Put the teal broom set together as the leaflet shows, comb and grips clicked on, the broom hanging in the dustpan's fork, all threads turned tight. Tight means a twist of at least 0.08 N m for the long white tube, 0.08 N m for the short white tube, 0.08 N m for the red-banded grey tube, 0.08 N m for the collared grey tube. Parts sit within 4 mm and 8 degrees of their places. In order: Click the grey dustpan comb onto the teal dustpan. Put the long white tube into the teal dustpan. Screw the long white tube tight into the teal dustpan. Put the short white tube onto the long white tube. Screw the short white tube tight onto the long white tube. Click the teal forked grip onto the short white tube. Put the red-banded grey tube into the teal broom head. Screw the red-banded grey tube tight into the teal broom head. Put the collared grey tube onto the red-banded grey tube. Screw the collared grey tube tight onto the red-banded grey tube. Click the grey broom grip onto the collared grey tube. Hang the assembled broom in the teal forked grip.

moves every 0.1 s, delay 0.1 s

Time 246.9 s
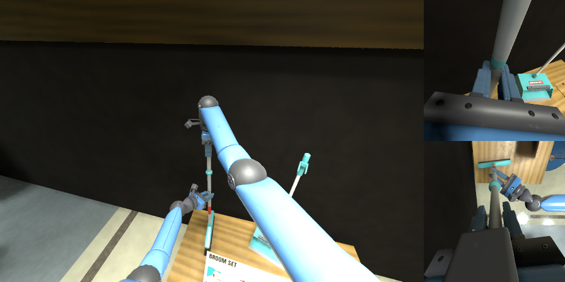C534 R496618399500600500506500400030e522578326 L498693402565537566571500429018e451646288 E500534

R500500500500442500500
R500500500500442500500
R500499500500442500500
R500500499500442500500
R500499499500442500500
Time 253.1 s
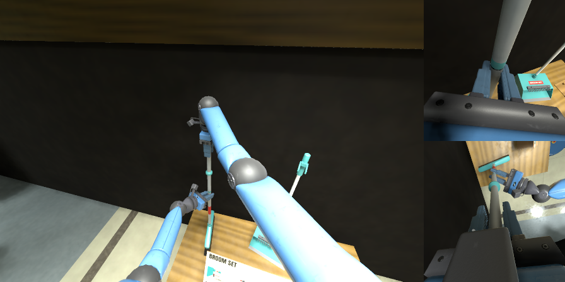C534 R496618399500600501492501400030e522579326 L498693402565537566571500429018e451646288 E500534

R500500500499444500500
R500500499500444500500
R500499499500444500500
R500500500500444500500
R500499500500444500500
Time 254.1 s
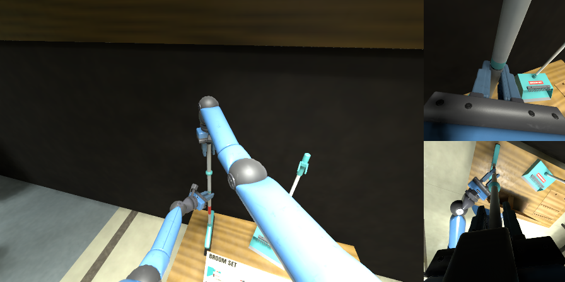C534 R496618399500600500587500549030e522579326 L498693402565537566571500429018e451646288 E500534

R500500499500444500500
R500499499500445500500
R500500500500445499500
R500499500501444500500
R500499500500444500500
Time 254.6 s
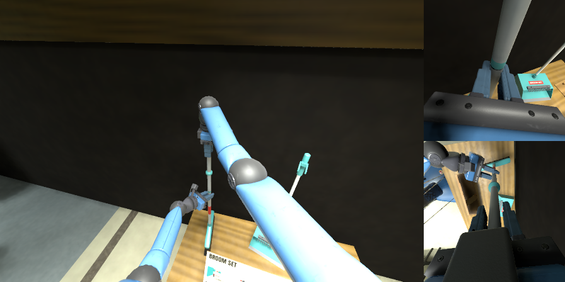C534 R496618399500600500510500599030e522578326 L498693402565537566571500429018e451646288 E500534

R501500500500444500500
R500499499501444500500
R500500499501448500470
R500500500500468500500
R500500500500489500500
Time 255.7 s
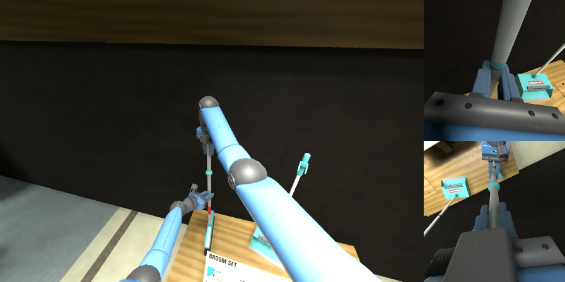C534 R496618399500600500413500549018e522578326 L498693402565537566571500429018e451646288 E500534

R500500499500548500500
R500500500500555500500
R500500500500556500500
R500500500500556500500
R500500500500556500500
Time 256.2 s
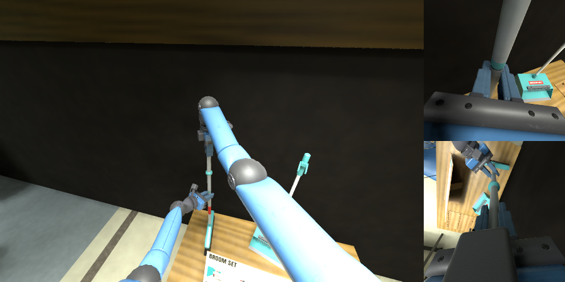C534 R496618399500600500495500600018e522578326 L498693402565537566571500429018e451646288 E500534

R500500500500556500500
R500500499500556500500
R500500499500556500500
R500500500500556500500
R500500500500556500500
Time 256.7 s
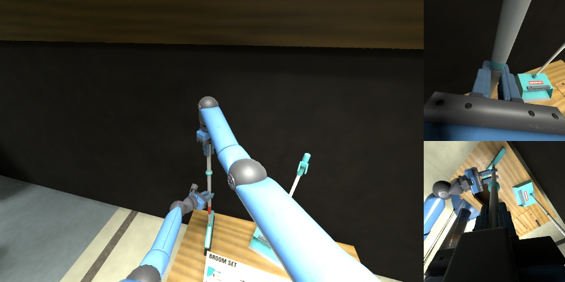C534 R496619399500600500586500552018e522578326 L498693402565537566571500429018e451646288 E500534

R500500500500556500500
R500500500500556500500
R500500500500556500500
R500500500500556500500
R500500500500556500500
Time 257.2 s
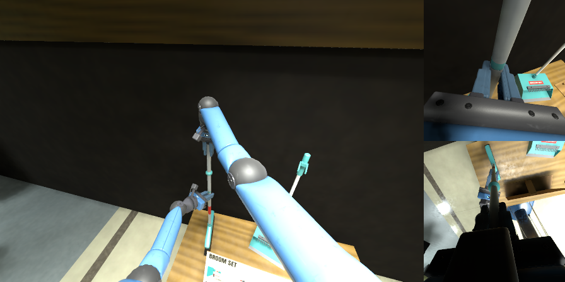C534 R496619399500600500591500458018e522578326 L498693402565537566571500429018e451646288 E500534

R500500500500556500500
R500500500501556500500
R500500500501556500500
R500500500500556500500
R500500500500556500500
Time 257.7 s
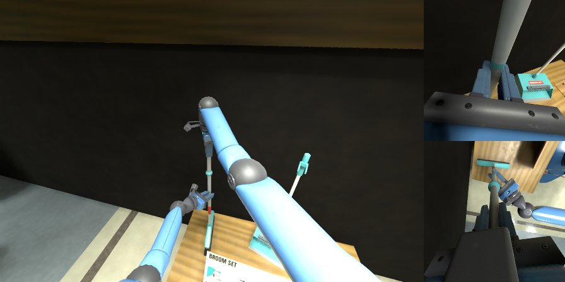C534 R496619399500600500496500400018e522578326 L498693402565537566571500429018e451646288 E500534

R500500500500556500500
R500500500500556500500
R500500499500553500500
R500500499500533500500
R500500500500512500500
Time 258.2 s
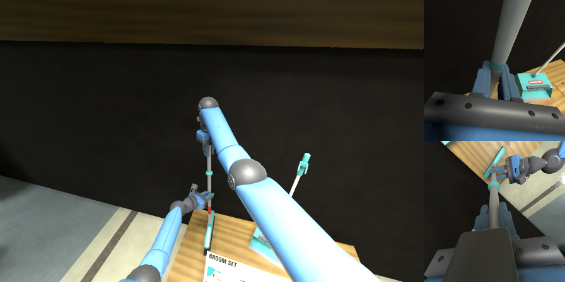C534 R496619399500600500418500443018e522579326 L498693402566537565570500429018e451646288 E500534

hold
hold
R500500499500501500538 L499500500500499500538
hold
hold
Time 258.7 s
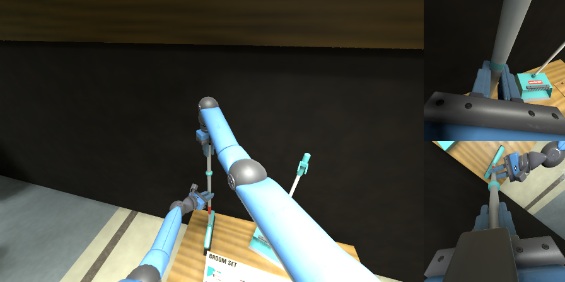C534 R495619399500600500417500444018e522579326 L498693402566537565570500429022e450646288 E500534

hold
R500500500500500500500
hold
hold
hold
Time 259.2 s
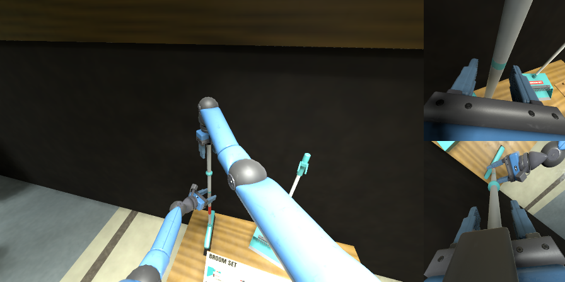C534 R495619399500600500417500444056e522578326 L498693402565537566571500429056e451646288 E500534

L500499499
R500499501502500501500 L496497495
R499499503505500502500 L491494490
R498499505509500503500 L486490485501501502500
R498499505513500504500 L483487480502502505500
R498499504515500506500 L484482474505505511500
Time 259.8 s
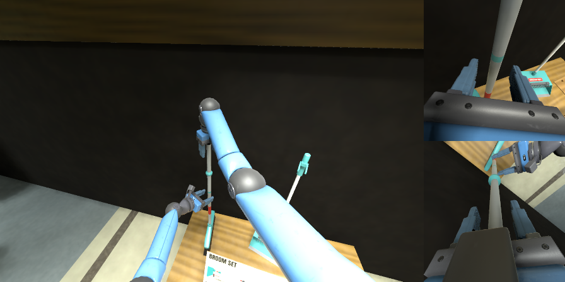C534 R495619401496599511417503445056e522586325 L493690396565538566570503429056e449650281 E500534

R499498502517500506500 L487479471507509517500
R501498499518500506500 L492477471507511522500
R502499494518500506500 L497477472507512525500
R505497488517500506500 L499481476505510522500
R507496483517500506500 L500486483503508516500
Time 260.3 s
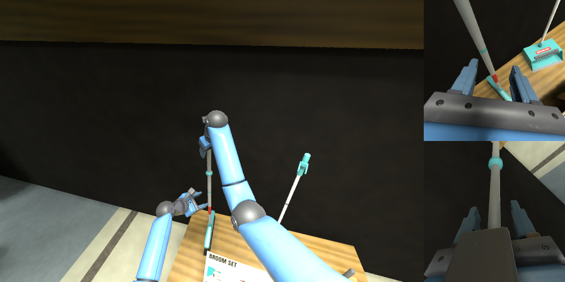C534 R496617399484588545416512447056e526615314 L488678380558556560547537420056e447656266 E500534

R510496479516499505500 L501492491502505508500
R514499476515498503500
R523506478513496499500
R531515482509494494500
R540525487506491488500
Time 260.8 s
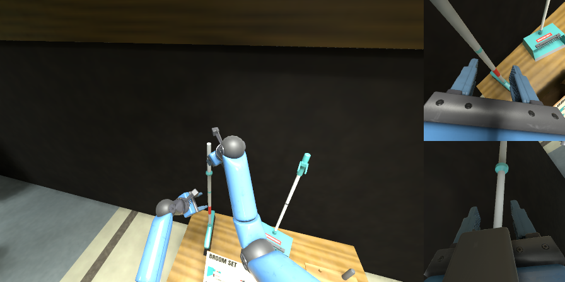C534 R506620388479573565419525447056e535636299 L488676378556559558541541419056e448656265 E500534

R547532491504489484500
R550536493502489482500
R550537493501489482500
R550537492500489482500
R550537491499489482500
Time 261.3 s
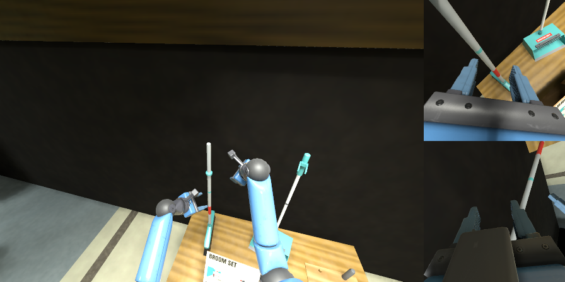C534 R533639383490575565445550433056e547648285 L488676378556559558541541419056e447656265 E500534

R550536491499489482500
R550535491499489482500
R547533492499490484500
R542530492499491486500
R533524493499493489500
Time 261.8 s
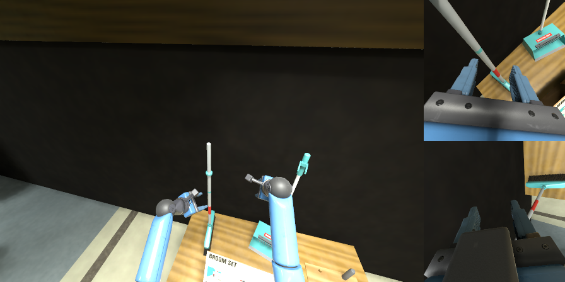C534 R560658378501578563477561424056e555653273 L488676378556559558541541419056e447656265 E500534

R523516495499496492500
R512508497499498495500
hold
hold
hold
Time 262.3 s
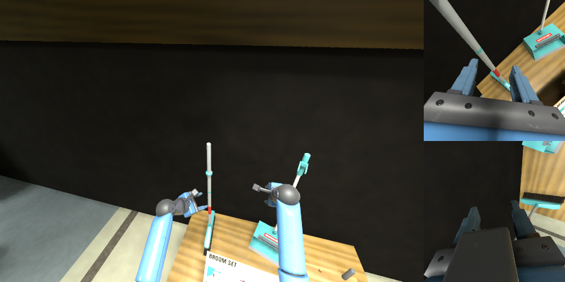C534 R566663377504579562486561422056e556654271 L488676378556559558541541419056e447656265 E500534

hold
hold
B501497495
B503487482
B505474465
B507464451
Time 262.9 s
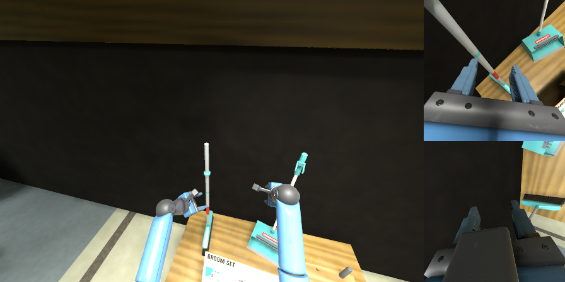C534 R567662377505579562486562423056e562654271 L489676378557558558541541419056e453656267 E500534

B509458444
B509458444
L502499500500500501500 B507464451
L496498497 B504476465
B502489483
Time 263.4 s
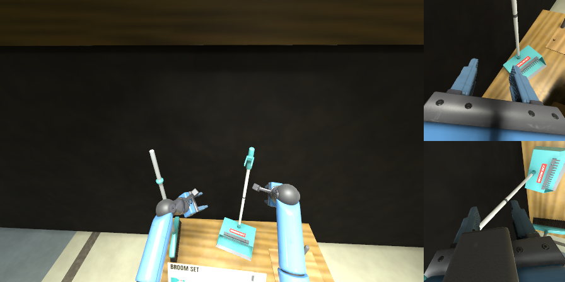C535 R565664376503579561485561422056e553654269 L486676377555560558540542419056e445656264 E500534

hold
hold
hold
hold
hold
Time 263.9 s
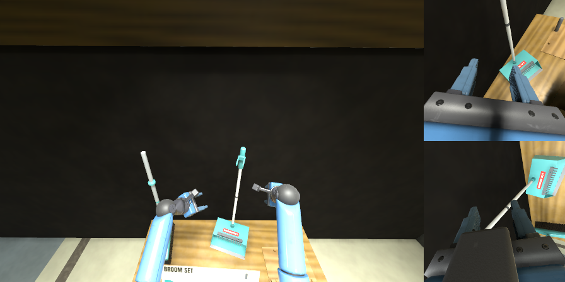C534 R567662377505579562486562423056e558654271 L489676378556559558541541419056e450656266 E500534

hold
R500499499
hold
hold
hold
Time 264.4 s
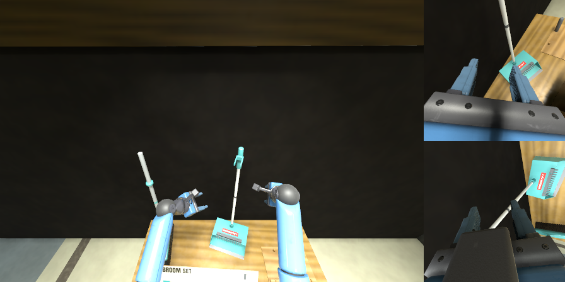C534 R566663377504579562486562423056e556654271 L488676378556559558541542419056e447656266 E500534

R501502501 L501502501
R503506500e500506500 L502506500e500506500
R502511499e500512500 L502510500e500512500
R500515499e500516500 L500514499e500516500
R498518500e500518500 L499518500e500518500
